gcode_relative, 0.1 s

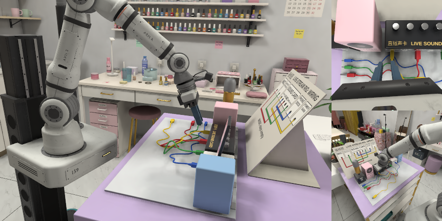R 504 266 84, 37 15 -92, 38 -92 0, 21. Camera 857 -530 412, -50 80 -32, 84 54 3

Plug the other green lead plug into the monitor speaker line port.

G91 G1 X-4.1 Y6.1 Z0.8 A-0.1 B-0.1 C6.6 S20.7
